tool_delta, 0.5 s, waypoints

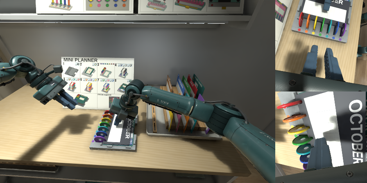R -97 433 366, -42 91 2, 91 42 -4, 0. L -271 330 372, 59 81 -2, -4 1 -100, 15. Base. Head -6 35. Camera 491, 0 57 82, 100 0 0

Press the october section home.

R500499538500500500500 L501501500 B500500500 E501500
